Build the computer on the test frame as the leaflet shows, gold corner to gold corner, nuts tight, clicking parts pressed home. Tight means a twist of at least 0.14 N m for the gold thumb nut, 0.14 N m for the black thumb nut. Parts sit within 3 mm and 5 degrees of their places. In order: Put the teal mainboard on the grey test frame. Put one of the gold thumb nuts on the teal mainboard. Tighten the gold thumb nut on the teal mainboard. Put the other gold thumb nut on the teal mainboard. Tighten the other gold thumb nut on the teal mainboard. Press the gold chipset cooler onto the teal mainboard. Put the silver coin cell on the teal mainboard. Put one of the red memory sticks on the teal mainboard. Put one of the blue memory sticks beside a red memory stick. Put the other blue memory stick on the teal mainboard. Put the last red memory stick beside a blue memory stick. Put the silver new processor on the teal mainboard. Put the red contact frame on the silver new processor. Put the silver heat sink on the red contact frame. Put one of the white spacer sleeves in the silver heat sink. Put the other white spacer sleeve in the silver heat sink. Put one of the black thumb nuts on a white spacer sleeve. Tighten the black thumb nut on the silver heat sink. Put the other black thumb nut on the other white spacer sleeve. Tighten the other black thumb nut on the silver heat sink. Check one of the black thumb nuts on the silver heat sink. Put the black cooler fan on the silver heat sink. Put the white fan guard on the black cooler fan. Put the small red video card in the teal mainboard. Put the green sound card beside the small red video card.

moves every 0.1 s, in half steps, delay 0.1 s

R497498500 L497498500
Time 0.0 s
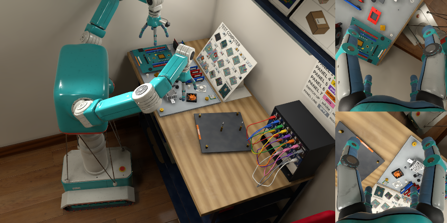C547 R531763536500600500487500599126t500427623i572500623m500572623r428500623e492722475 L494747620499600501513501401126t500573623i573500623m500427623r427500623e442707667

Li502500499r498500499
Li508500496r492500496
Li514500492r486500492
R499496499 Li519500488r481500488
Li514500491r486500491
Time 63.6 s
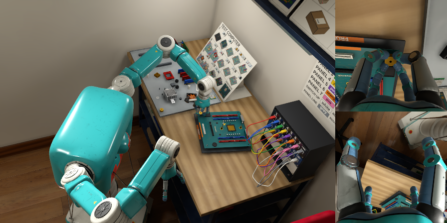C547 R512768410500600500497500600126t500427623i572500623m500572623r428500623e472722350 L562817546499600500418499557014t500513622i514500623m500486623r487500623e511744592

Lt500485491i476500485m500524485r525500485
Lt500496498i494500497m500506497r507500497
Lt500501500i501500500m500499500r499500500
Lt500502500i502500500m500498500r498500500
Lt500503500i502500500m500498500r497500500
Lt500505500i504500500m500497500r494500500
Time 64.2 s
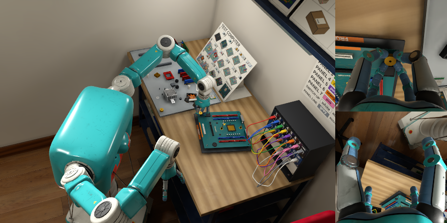C547 R512768410500600500497500600126t500427623i572500623m500572623r428500623e472722350 L562817546499600500418499557019t500515622i517500624m500483623r485500624e511744592

Li504500499m500496499
Li503500500m500497500
Lt500502501
hold
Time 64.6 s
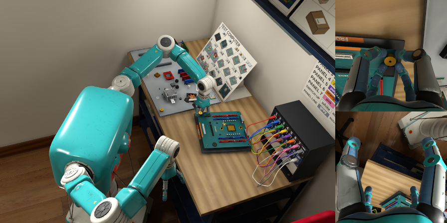C547 R512768410500600500497500600126t500427623i572500623m500572623r428500623e472722350 L562817546499600500418499558027t500520623i521500623m500479623r479500624e511744592

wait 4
L499496499
hold
hold
L499496501500458500500
L499496501500418500500e500492497
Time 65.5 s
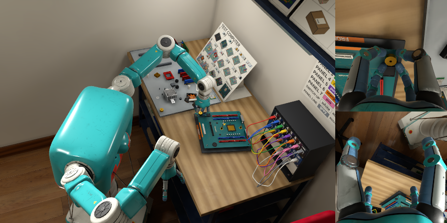C547 R512768410500600500497500600126t500427623i572500623m500572623r428500623e472722350 L562817546499600500416499554029t500521623i521500623m500479623r479500624e511744592

L499498501500404500500
L499498499500404500500
L497498500499404501500
L499498501500402500500e500494497
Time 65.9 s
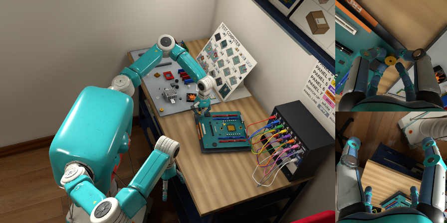C547 R512768410500600500497500600126t500427623i572500623m500572623r428500623e472722350 L562817545499600500401499485029t500521623i521500623m500479623r479500624e511743592

L499498501500402500500
L499496499500404500500
L497496500500404500500
L499496501500402500500t500495500i495500500m500504500r505500500e499488496
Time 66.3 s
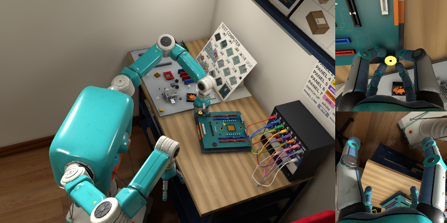C547 R512768410500600500497500600126t500427623i572500623m500572623r428500623e472722350 L562817546499600500438499422029t500521623i521500623m500479623r479500624e510742592

L500498500500402500500m500505500r506500500
L499498499500410500500t500494500i494500500m500505500r506500500
L499498501500444500500t500499500i494500500m500506500r506500500
Li499500500m500505500r506500500
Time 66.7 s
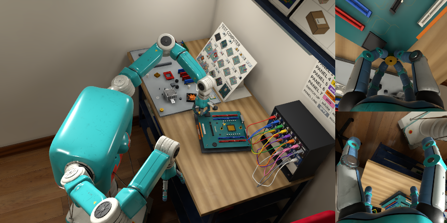C547 R512768410500600500497500600126t500427623i572500623m500572623r428500623e472722350 L562817545499600499501499400020t500516624i517500624m500483623r484500624e510741591

Lm500506500r502500499
L497498500500500500500t500494497i492500496m500505497r508500496
Lt500487494i482500491m500514492r517500491
Lt500484492i478500488m500518488r521500488
L500496500500506500500t500484491i476500486m500521487r523500486
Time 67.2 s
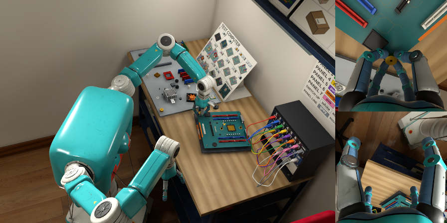C547 R512768410500600500497500600126t500427623i572500623m500572623r428500623e472722350 L562817546499600499505499400016t500516623i515500624m500487623r486500624e510741591

L500496500500538500500t500479487i469500479m500527481r529500479
L499496501500572500500t500476485i466500475m500531477r533500475
L499496501499588499500t500474483i464500472m500533473r536500471
L497496500500592497500e499500501
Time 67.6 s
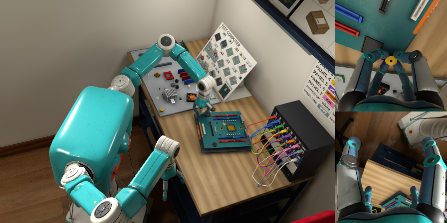C547 R512768410500600500497500600126t500427623i572500623m500572623r428500623e472722350 L562817546499600499469499405014t500515623i515500623m500487623r487500623e511741591

L497496500501592499500
L497496500500586500500
L497496497499554501500
L496494493500520500500t500473482i461500470m500529477r530500476
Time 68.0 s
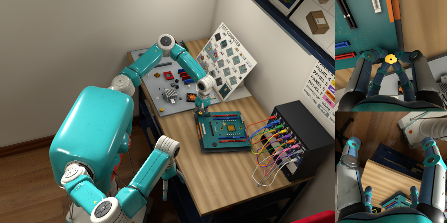C547 R512768410500600500497500600126t500427623i572500623m500572623r428500623e472722350 L562817547499600500420499441013t500517624i517500624m500490621r491500622e510742592

L494494492500506500500
Lt500472481i461501469m501527478r529501476
Lt500478487i468501479m501522485r523501484
Lt500492497i488500495m500508496r509500496
Lt500501500i501500500m500499500r499500500
L494496492t500502500i502500500m500498500r498500500
